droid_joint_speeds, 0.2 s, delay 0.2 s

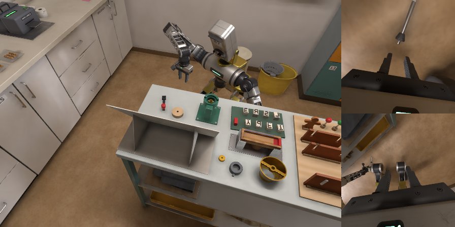R joints 143 32 -108 108 -45 90 -120, 334 -101 785, 1 0 -100, 15 -99 0, 42. L joints 22 48 -120 71 6 -18 -84, 80 363 85, -5 0 -100, -13 -99 0, 34. Torso joints 19. Base. Camera 1074 644 1713, -40 -48 -78, -75 66 -2

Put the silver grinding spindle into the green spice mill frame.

[0.00, -0.01, 0.00, 0.00, 0.00, 0.00, 0.00, 0.62, 0.00, 0.00, 0.00, 0.00, 0.00, 0.00, 0.00, 0.69, 0.000, 0.060, -0.002, -0.22]
